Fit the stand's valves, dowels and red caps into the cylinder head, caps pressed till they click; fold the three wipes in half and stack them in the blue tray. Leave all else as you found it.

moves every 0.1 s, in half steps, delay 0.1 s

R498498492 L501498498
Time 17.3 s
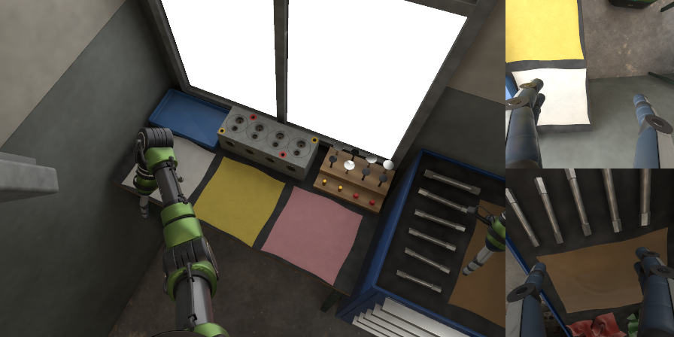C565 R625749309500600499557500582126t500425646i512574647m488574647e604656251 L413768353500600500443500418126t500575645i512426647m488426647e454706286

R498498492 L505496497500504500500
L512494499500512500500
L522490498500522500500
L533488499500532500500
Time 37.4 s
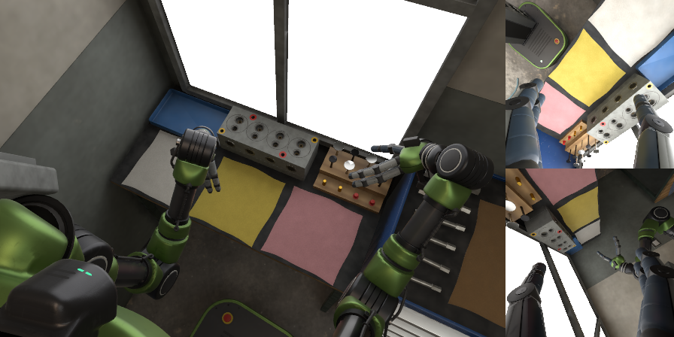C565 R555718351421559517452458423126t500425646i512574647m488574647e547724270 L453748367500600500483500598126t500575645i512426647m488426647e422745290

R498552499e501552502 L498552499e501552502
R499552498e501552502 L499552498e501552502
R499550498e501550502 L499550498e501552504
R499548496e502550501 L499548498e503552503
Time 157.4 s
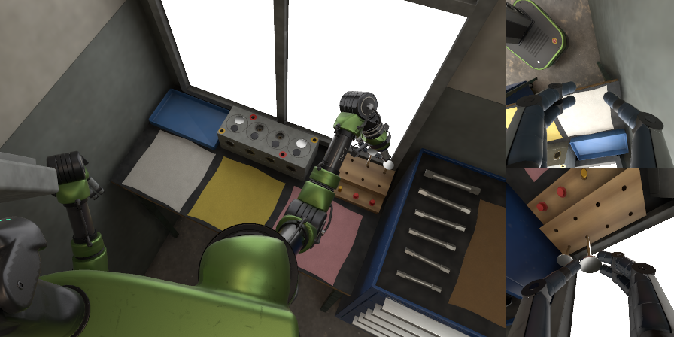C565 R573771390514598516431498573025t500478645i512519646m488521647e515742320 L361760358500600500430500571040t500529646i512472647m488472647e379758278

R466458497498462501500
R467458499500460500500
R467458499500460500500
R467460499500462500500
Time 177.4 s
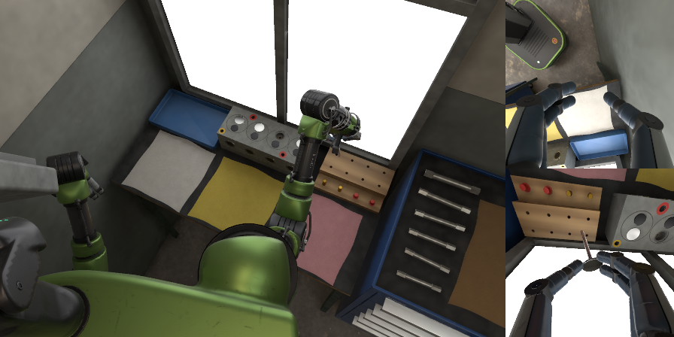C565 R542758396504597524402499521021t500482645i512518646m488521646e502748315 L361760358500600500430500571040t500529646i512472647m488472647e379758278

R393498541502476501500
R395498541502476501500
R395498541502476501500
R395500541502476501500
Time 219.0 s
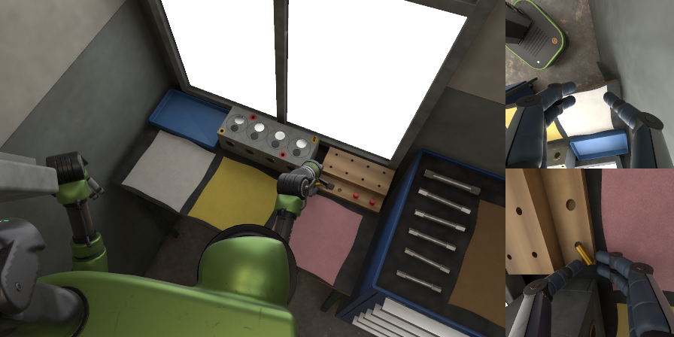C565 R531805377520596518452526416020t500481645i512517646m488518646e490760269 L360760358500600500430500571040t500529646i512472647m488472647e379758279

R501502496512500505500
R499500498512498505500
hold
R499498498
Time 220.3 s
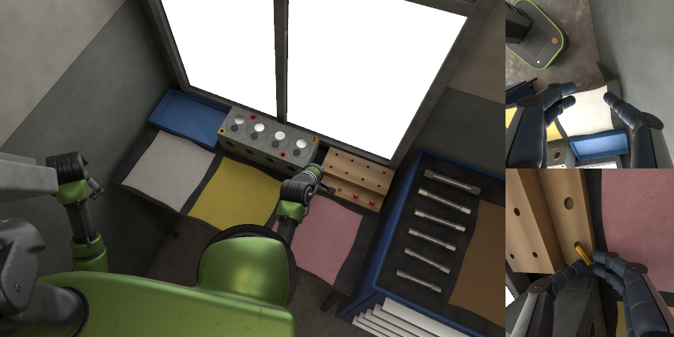C565 R531805377517595525452530418009t500486646i512513647m488511647e489760266 L360760358500600500430500571040t500529646i512472647m488472647e378758279

Rt500505500m500494500
Rt500505500m500494500
Rt500501500i500499500m500498500
Rt500502498i500495498m500498498
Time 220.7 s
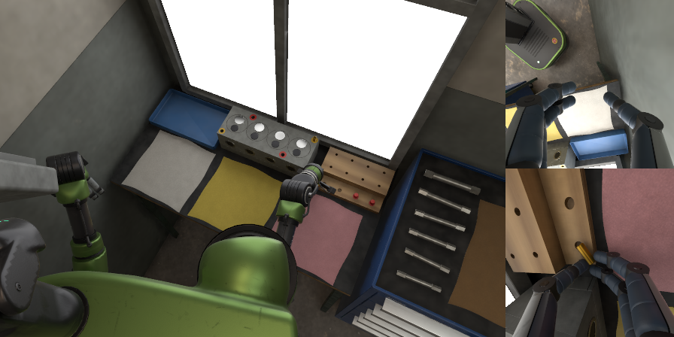C565 R531805377517595525452530418003t500490646i512514647m488505647e489760266 L360760358500600500430500571040t500529646i512472647m488472647e378758279

Rt500503498i500494498m500498498
Rt500505498i500493498m500497498
hold
Rt500504499
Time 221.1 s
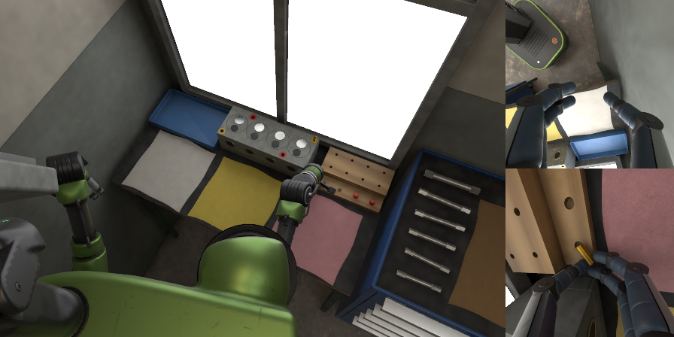C565 R531805377517595525452530418000t500491645i512513647m488503645e489760266 L360760358500600500430500571040t500529646i512472647m488472647e378758279

hold
hold
R501496498
R499494498
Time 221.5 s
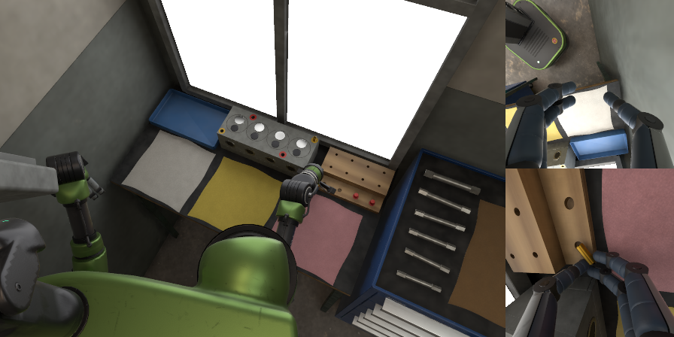C565 R531805377517595525452530418000t500491645i512513647m488503645e489760266 L360760358500600500430500571040t500529646i512472647m488472647e378758279

R499490498
R499486496498500501500
R498482494
R500480492
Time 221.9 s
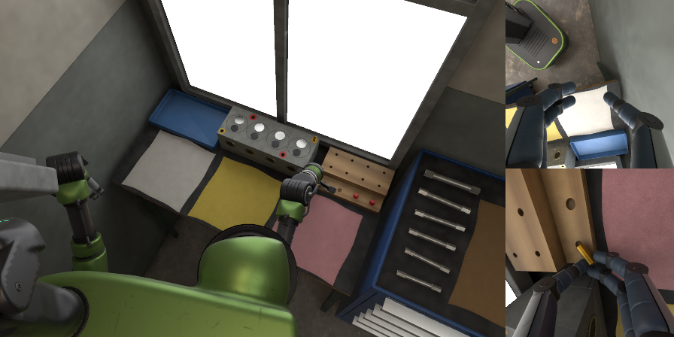C565 R531803377517596524452529418000t500491645i512513647m488503645e489760266 L360760358500600500430500571040t500529646i512472647m488472647e378758279

R498480486
R497478480
R496480478
R499480480
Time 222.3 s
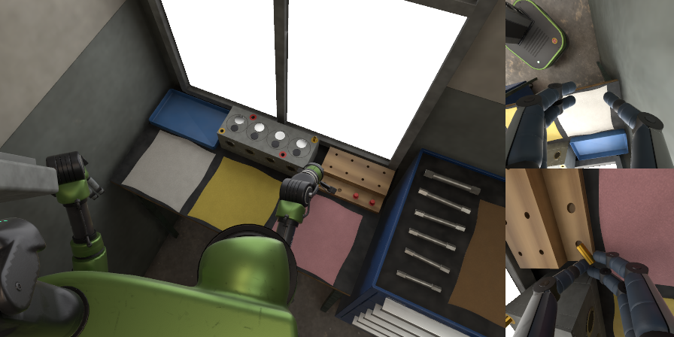C565 R531800374517596524452529417000t500491645i512513647m488503645e488759264 L360760358500600500430500571040t500529646i512472647m488472647e378758279

R500486484
R499490488
R498494492
hold
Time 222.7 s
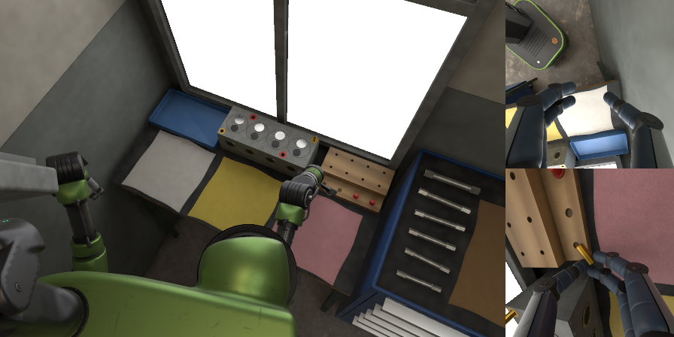C565 R530798372517596524452529417000t500491645i512513647m488503645e487759262 L360760358500600500430500571040t500529646i512472647m488472647e378758279

hold
hold
R496486493503504503500
R490474486508510508500
R482456478514516515500
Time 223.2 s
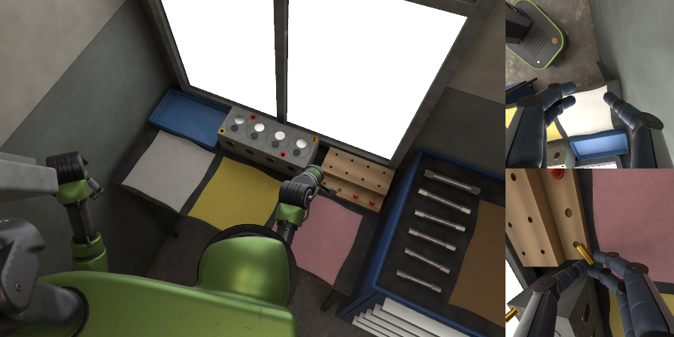C565 R530796371516596525449530419000t500491645i512513647m488503645e487759261 L360760358500600500430500571040t500529646i512472647m488472647e379758279

R474444474520520520500
R470440473523524523500
R469442475523524523500
R464448483523524523500
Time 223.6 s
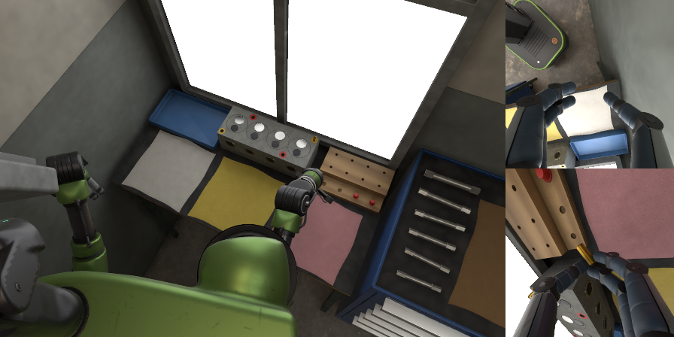C565 R525787368508593536436532430000t500491645i512513647m488503645e485758254 L360760358500600500430500571040t500529646i512472647m488472647e378758279

R462454490523524523500
R456462499523524523500
R454468504521524523500
R449474512521524523500
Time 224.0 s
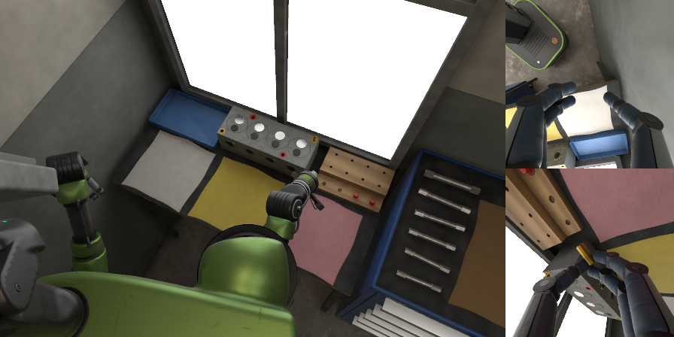C565 R517780367502588547422531445000t500491645i512513647m488503645e486757249 L360760358500600500430500571040t500529646i512472647m488472647e378758279

R447478518523524523500
R446484521523524523500
R444486523523524525500
R444486523523524525500
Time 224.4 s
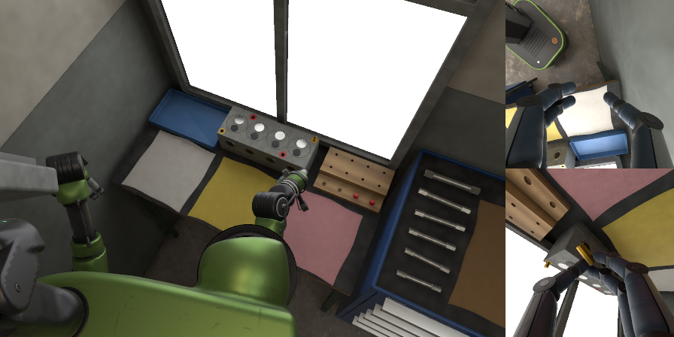C565 R508776371498581559412526461000t500491645i512513647m488503645e489757248 L360760358500600500430500571040t500529646i512472647m488472647e378758279

R444484523523524525500
R444484523523524523500
R444484521523524523500
R444484523523524523500
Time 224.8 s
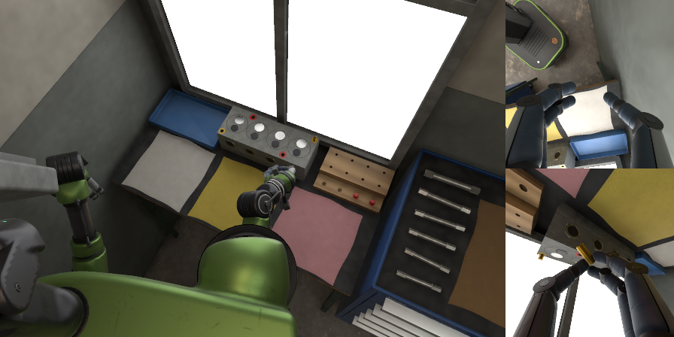C565 R498774376497572570404518478000t500491645i512513647m488503645e492757250 L360760358500600500430500571040t500529646i512472647m488472647e378758279

R442484524521522525500
R442486524521522525500
R443486526521522523500
R444488530523524523500
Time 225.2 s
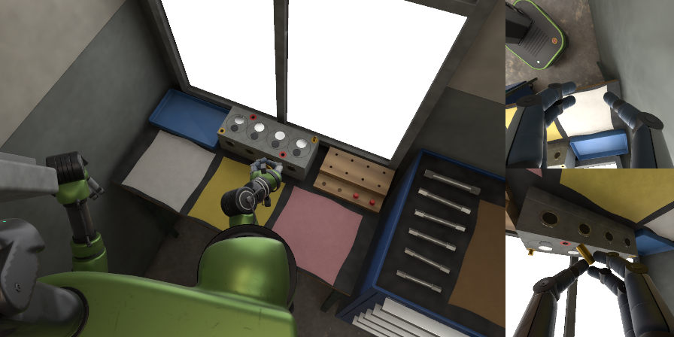C565 R489771381498561579400506493000t500491645i512513647m488503645e494758255 L360760358500600500430500571040t500529646i512472647m488472647e378758279

R443488534523524523500
R443490540523524525500
R444490544521524523500
R445492550521524523500
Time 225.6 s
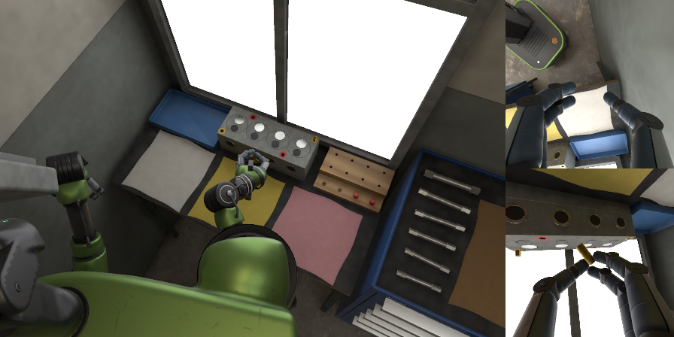C565 R479769388503550587401492508000t500491645i512513647m488503645e493759264 L360760358500600500430500571040t500529646i512472647m488472647e379758279

R444492554521524523500
R445494558523524523500
R444494561523524523500
R446494560523522523500
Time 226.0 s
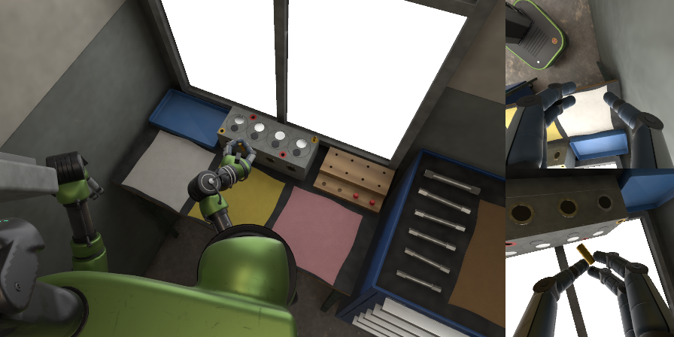C565 R470768398510539592405477520000t500491645i512513647m488503645e487760276 L360760358500600500430500571040t500529646i512472647m488472647e379758279

R443494559521522523500
R445496558521522523500
R445496558521524523500
R451496555520522521500
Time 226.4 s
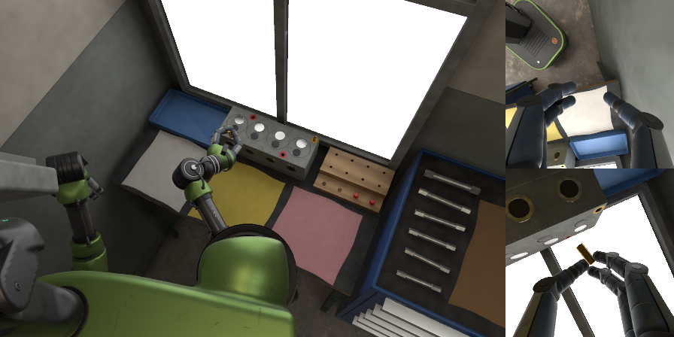C565 R460767409519528594413461529000t500491645i512513647m488503645e479757289 L360760358500600500430500571040t500529646i512472647m488472647e379758278

R455494549518520520500
R465494538514514515500
R474496528509510512500
R485498514506506507500
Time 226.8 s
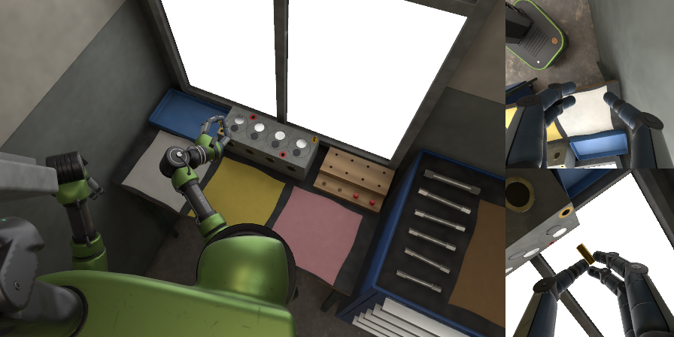C565 R454766417526521594420450533000t500491645i512513647m488503645e472754298 L360760358500600500430500571040t500529646i512472647m488472647e379758278

hold
hold
hold
R501504498
R501510498
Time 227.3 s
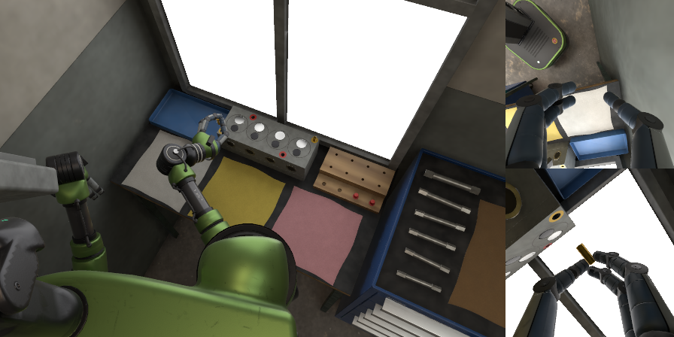C565 R453767418527520594421448534000t500491645i512513647m488503645e471753299 L360760358500600500430500571040t500529646i512472647m488472647e379758278

R501518498
R501522498
R501526498
R503526497
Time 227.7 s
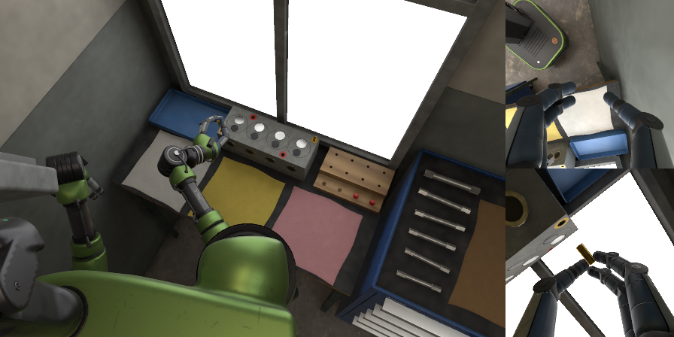C565 R453770418527520594421448534000t500491645i512513647m488503645e471753299 L360760358500600500430500571040t500529646i512472647m488472647e378758278

R503526497
R502526499
R502524499
R501522498
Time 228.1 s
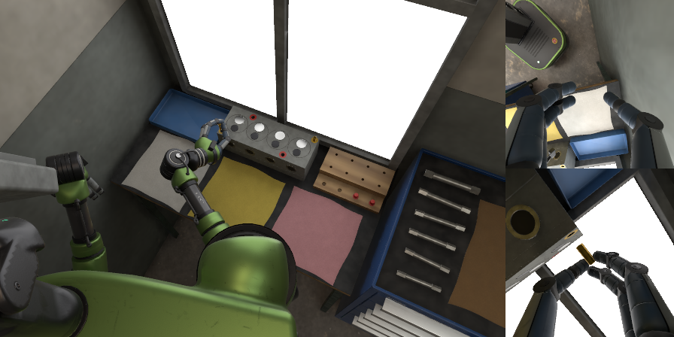C565 R453775418527520594421448534000t500491645i512513647m488503645e471753299 L360760358500600500430500571040t500529646i512472647m488472647e378758278

R501516498
R501512498
hold
hold
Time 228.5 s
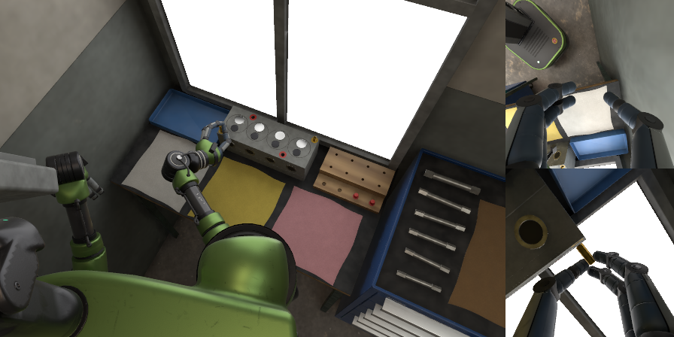C565 R453778418527520594421448534000t500491645i512513647m488503645e471753299 L360760358500600500430500571040t500529646i512472647m488472647e378758278

hold
R501500498
hold
R501502498502500499500
R499504498
R499504498
R501504498
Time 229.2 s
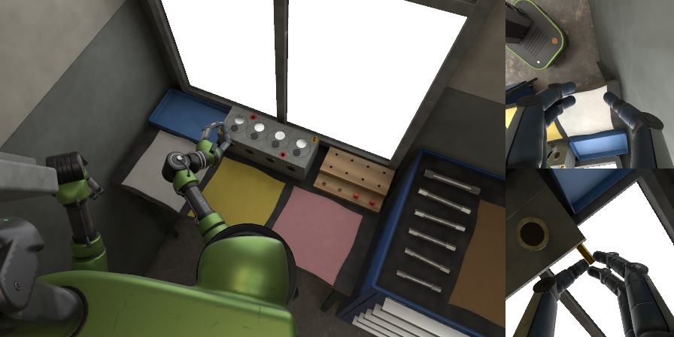C565 R453779418527520594421448533000t500491645i512513647m488503645e471753299 L360760358500600500430500571040t500529646i512472647m488472647e378758278

R501504498
R501504498
R502504499
R502504499
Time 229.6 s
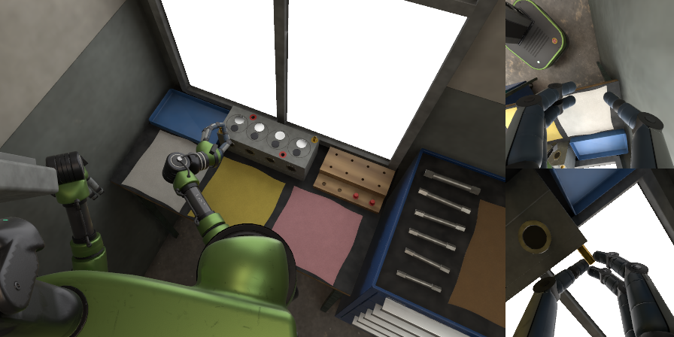C565 R453779418527520594421448533000t500491645i512513647m488503645e471753299 L360760358500600500430500571040t500529646i512472647m488472647e378758278

hold
R501504498
R501504498
R501504498
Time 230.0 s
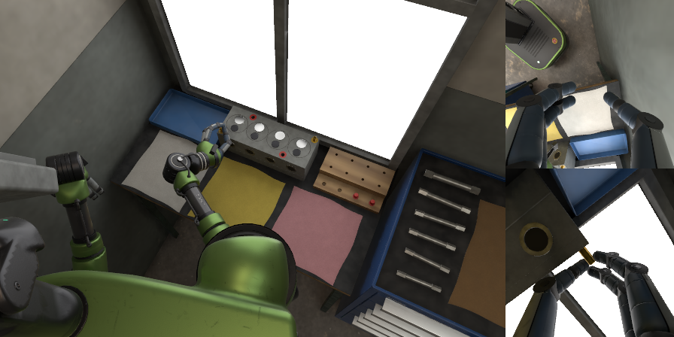C565 R453780418527520594421448533000t500491645i512513647m488503645e471753299 L360760358500600500430500571040t500529646i512472647m488472647e378758278

R501504498t500502499i500493497
R501504498
hold
R499502498
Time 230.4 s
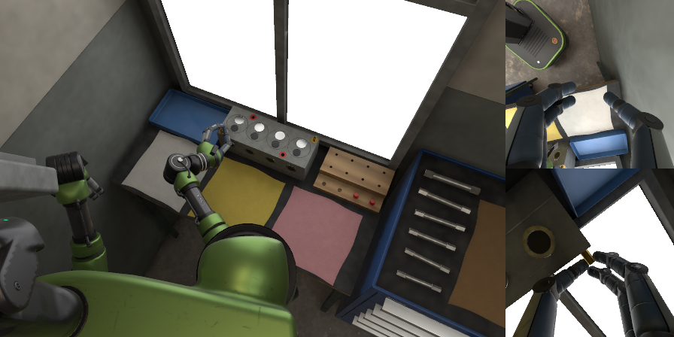C565 R453781418527520594421448533000t500490645i512512646m488502645e471753299 L360760358500600500430500571040t500529646i512472647m488472647e378758278

Ri500495498
Ri500496499m500501501
hold
hold
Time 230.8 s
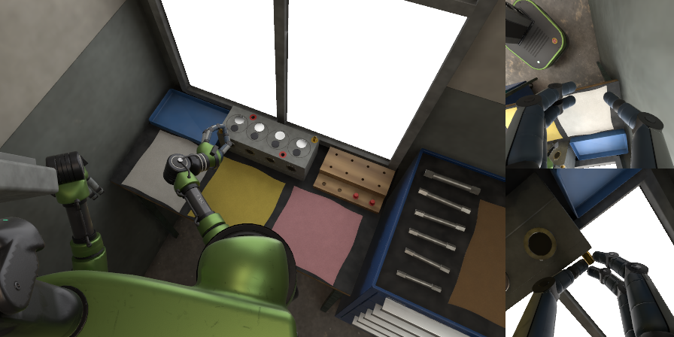C565 R453782418527520594421448533001t500490645i512513647m488503645e471753299 L360760358500600500430500571040t500529646i512472647m488472647e378758278

R501496498t500501500i500498499
Rt500499500i500499500m500499499
R501496498t500498500i500501500m500501499
R502496499t500497500i500503500m500503500
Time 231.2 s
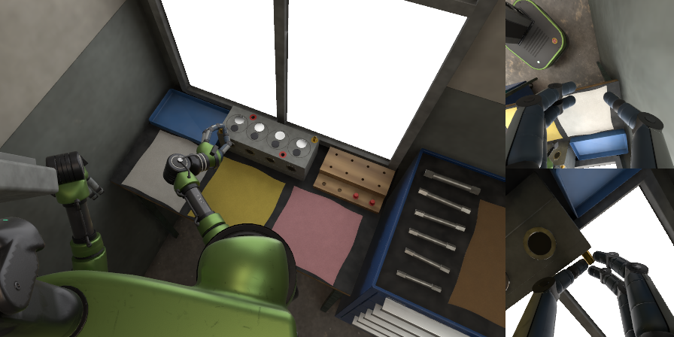C565 R453781418527520594421448533002t500489646i512513647m488503645e471753299 L360760358500600500430500571040t500529646i512472647m488472647e378758278

R500494500t500496500i500504500m500505500
R500492500t500494500i500507500m500511501
R499490498i500503500m500511501
R501486498i500501500
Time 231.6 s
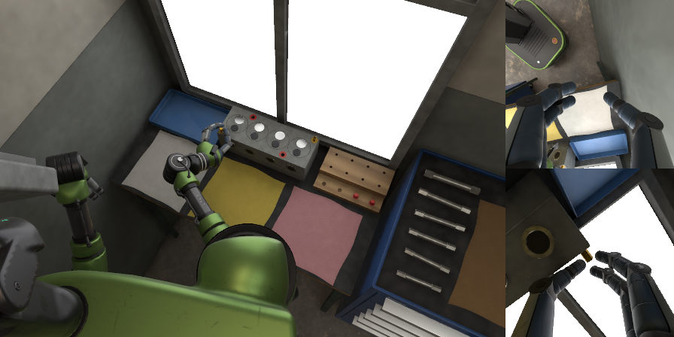C565 R453781418527520594421448533014t500484646i512518647m488510645e471753299 L360760358500600500430500571040t500529646i512472647m488472647e378758278

R501480496i500499500m500505501
R500474494
R498470492
R497466488
